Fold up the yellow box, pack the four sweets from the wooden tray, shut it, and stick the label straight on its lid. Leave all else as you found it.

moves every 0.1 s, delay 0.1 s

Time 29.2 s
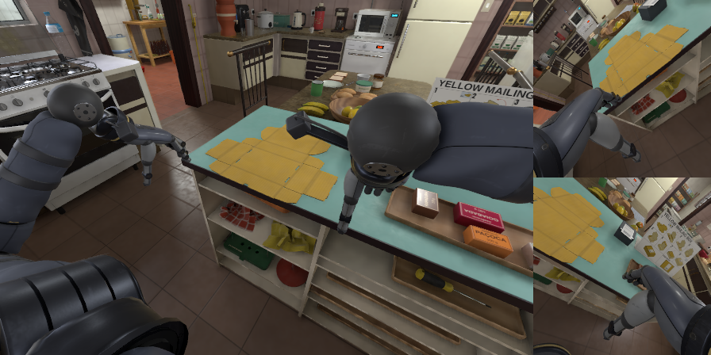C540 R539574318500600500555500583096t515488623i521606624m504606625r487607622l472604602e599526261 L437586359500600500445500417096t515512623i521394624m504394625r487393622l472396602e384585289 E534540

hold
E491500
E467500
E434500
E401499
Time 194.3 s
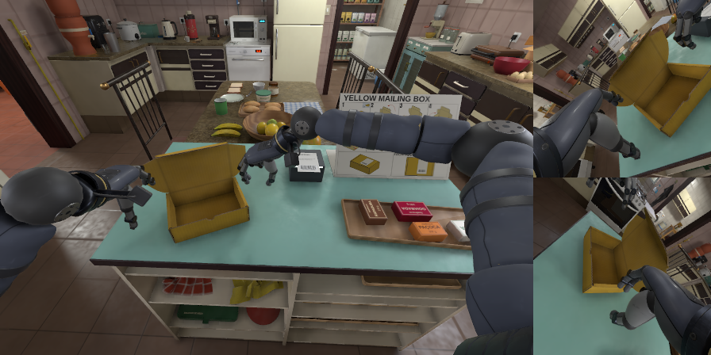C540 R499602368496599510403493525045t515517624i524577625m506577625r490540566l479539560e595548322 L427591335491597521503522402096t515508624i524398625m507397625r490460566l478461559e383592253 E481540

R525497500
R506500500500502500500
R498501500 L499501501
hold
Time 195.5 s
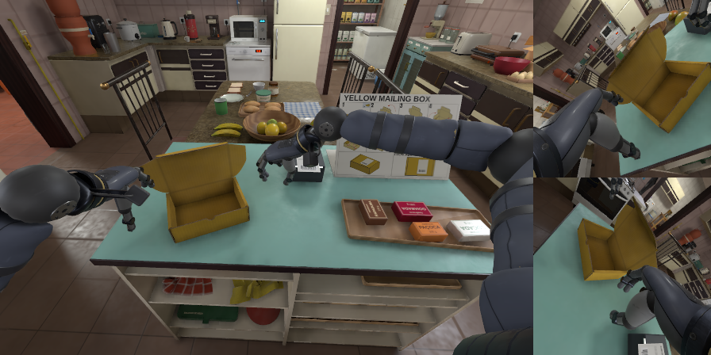C540 R506601368496599511405493532045t515517624i524577625m506577625r490540566l479539560e600548318 L428591334491597521502521402096t515508624i524398625m507397625r490460566l478461559e383592253 E481540

hold
Rt500499500i500501500m500499500
Rt500493502i498509502m500490497
Rt500483501i496519501m499474480
Rt501479500i495521500m500468460
Rt500479497i494519497m500479460
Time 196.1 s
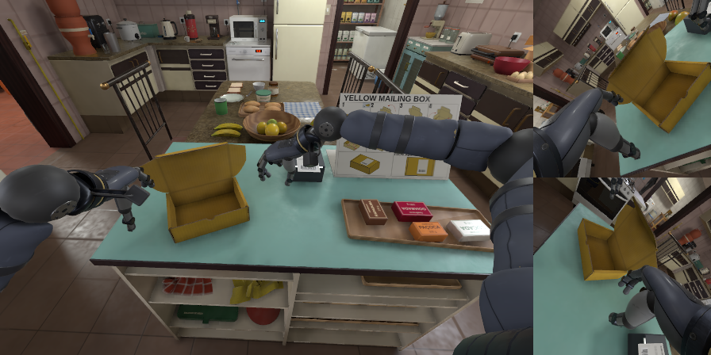C540 R506601368496599511405493532053t515506626i521591627m505558613r490540566l479539560e600548318 L428591334491597521502521402096t515508624i524398625m507397625r490460566l478461559e383592254 E481540

Rt500486497i495511497m501491473
Rt500492498m501499487
Rm500500493
hold
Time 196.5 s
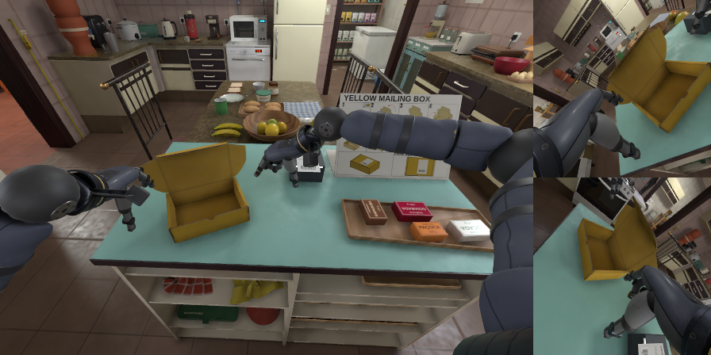C540 R506601368496599510405493532070t515488623i515604624m506543577r490540566l479539560e600548318 L428591334491597521502521402096t515508624i524398625m507397625r490460566l478461559e383592254 E481540

Rm500500498
hold
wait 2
R525504498500497500500t500505501i500498500 Lt500498500i500502500m499502500
R549507496500494500500t500510502i500490501 Lt500489500i500511500m499511500
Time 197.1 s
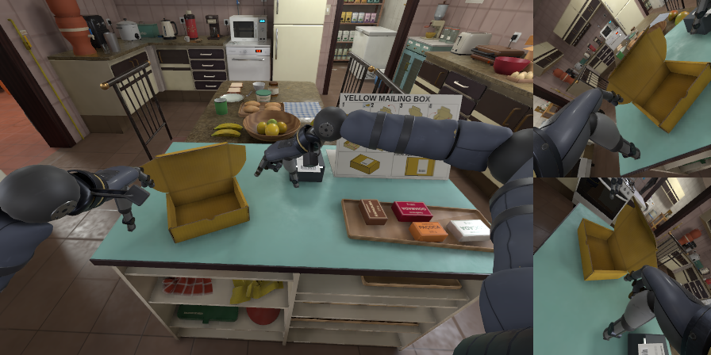C540 R507601368496599511405493531071t515488623i515604624m506544574r490540566l479539560e603549316 L428591334491597521502521402095t515508624i524398625m507397625r490460566l478461559e383592253 E481540

R560509495500493501500t500510501i500488501e536511468 Lt500487500i500513500m500513500
R560508495500492501500t500507501e531508468 Lt500488500i500511500m500512500
R558509495500492501500t500505500e527508469 Lt500488500i500512500m500512500
R556509495500492500500t500502500e522507471 Lt500487500i500512500m500512500
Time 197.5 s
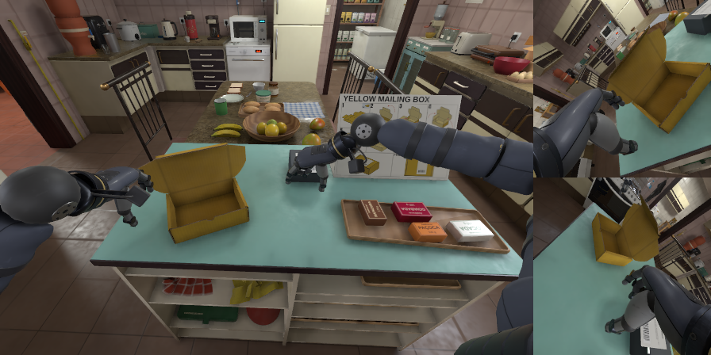C540 R533605366493599510402491520054t515498624i515591626m506544574r490540566l479539560e617554302 L428591334491597521502521402068t515495624i524412625m506411625r490460566l478461559e383592254 E481540

R556509496500493500500t500511501i500490501m500500499r500500499l500500499e518504474 Lt500495500i500501500m500502500
R557508496500493500500t500503500i499500500m500500501r499500500l501500500 Lt501481498i500507500m500507499r500499498l501500499
R556509495500492500500t500510500i500491500m500500499r500500499l500500499 Lt500497500i500503500m500504500r500499500l501500500
R554509496500493501500t500497499i500505499m500500501r500500501l500500501 Lt501487498i499510499m500509499r500500499l500500499
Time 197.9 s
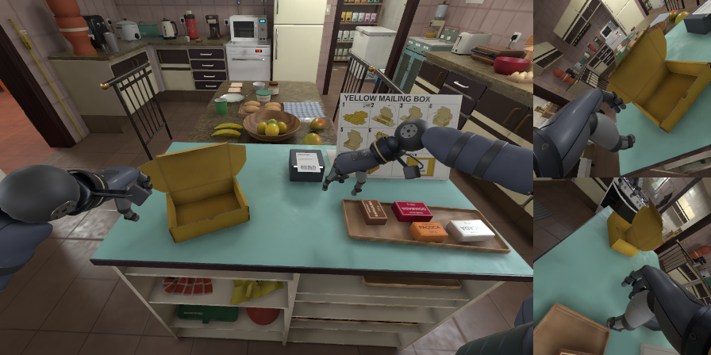C540 R558609364491599510401490509045t515505625i515587626m506544574r490540566l479539559e624556291 L428591334491597521502521402044t516480624i524421626m506420625r490460565l479461559e383592254 E481540

R553508496500493500500 Lt499506501i500501500m500501501r500500501l500500501
R549507496500493500500
R530504498 Lt499507501
hold
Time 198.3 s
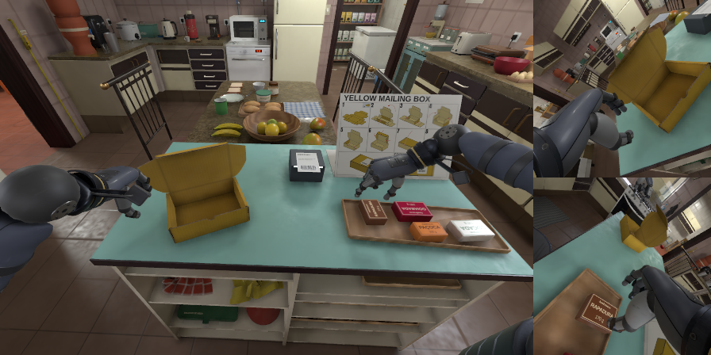C540 R580612363489599509401489500049t515503624i515590625m506544575r490540567l478539560e627556287 L428591334491597521502521402043t515482625i523424626m506423625r490460566l479461560e383592253 E481540

R500501500
hold
hold
hold
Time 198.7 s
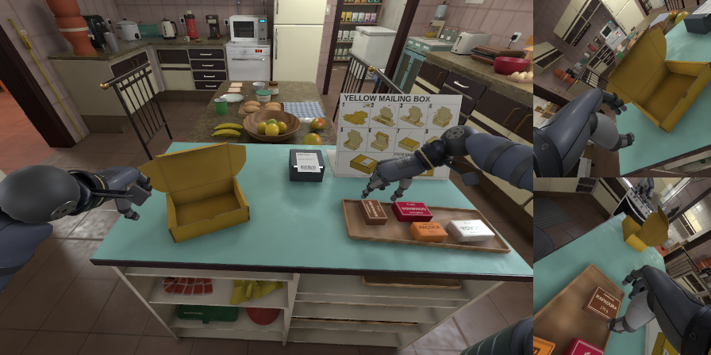C540 R581612363489599509401489499049t515503624i515591625m506544575r490540567l478539560e627556287 L428591334491597521502521402044t515483625i523424626m506423626r490459566l479461560e383592253 E481540

R499500500 L500500500
hold
hold
hold
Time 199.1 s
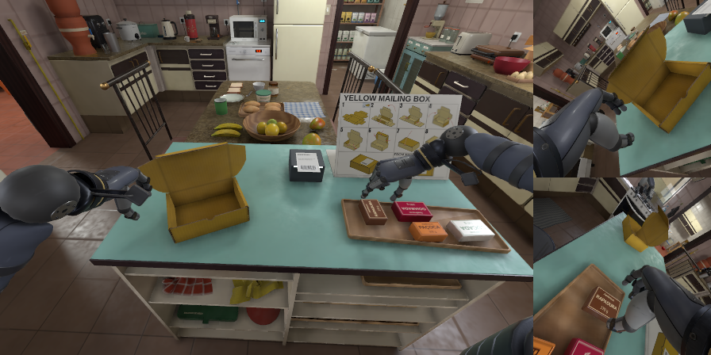C540 R581612363489599509401489499049t515503624i515591625m506544575r490540567l478539560e627556287 L428591334491597521502521402044t515483625i523424626m506423626r490459566l479461560e383592253 E481540

hold
R500511499
R499522499
R499523499
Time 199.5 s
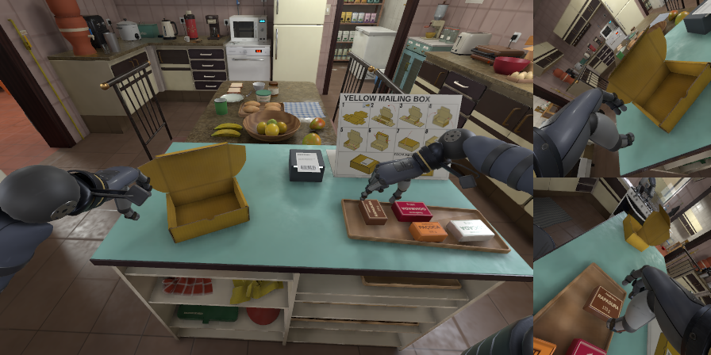C540 R580617362489599509401489499049t515503624i515591625m506544575r490540567l478539560e626557287 L428591335491597521502521402044t515483625i523424626m506423626r490459566l479461560e383592254 E481540

R500519500
R500517500
R500515499
R500509500
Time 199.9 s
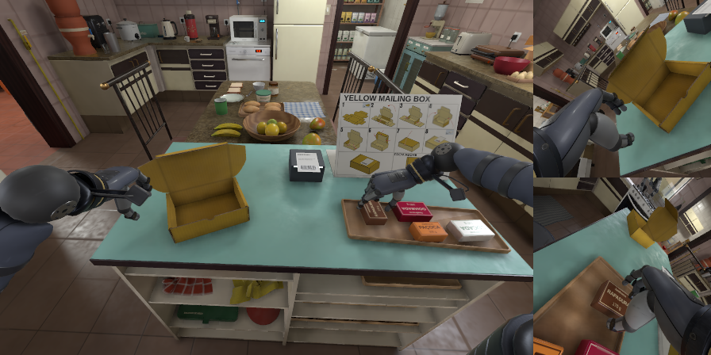C540 R580625362489599509401489499049t515503624i515591625m506544575r490540567l478539560e626558289 L428591334491597521502521402044t515483625i523424626m506423626r490459566l479461560e383592253 E481540

hold
hold
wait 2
Rt500506500i500495500
hold
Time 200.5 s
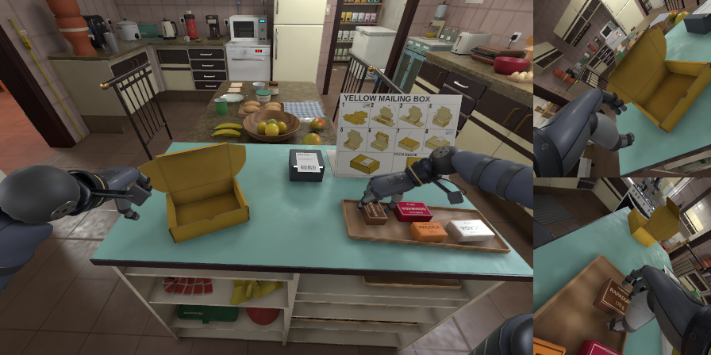C540 R580626362489599509401489499048t515504624i515590625m506544575r490540567l478539560e626558289 L428591334491597521502521402044t515483625i523424626m506423626r490459566l479461560e383592253 E481540

Rt500506500i500494500
Rt500505500i500494500
Rt500505500i500495500
Rt500505500i500495500
